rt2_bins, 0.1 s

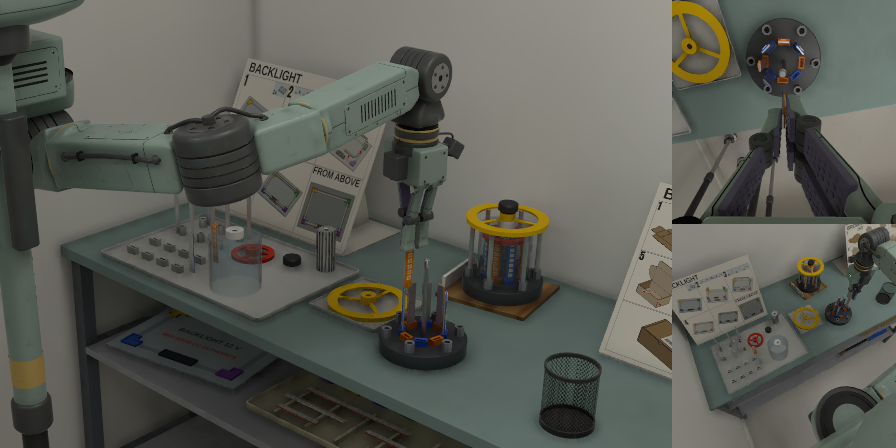R 611 -378 198, 0 0 -100, -21 -98 0, 3. Camera -604 -1301 827, 70 61 -37, 67 -75 2

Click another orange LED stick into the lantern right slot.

0 133 121 128 128 128 127 255
